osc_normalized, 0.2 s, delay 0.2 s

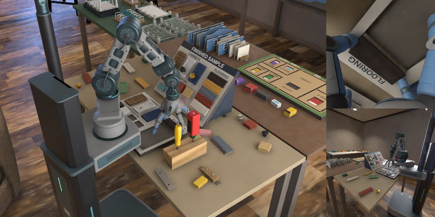R 359 -93 36, 1 0 -100, 19 98 0, 114, tips 0 -67 157, 109 0 149, 0 66 157, -109 0 149. Base. Camera -657 -1077 1137, 57 59 -58, 71 -70 -1

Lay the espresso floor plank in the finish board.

[0.000, 0.000, 0.000, 0.000, 0.000, 0.000, -0.54, 0.000, -0.014, 0.000, 0.000, 0.000, 0.000, 0.000, 0.017, 0.000, 0.000, 0.000, 0.000, 0.000, 0.000, 0.000]
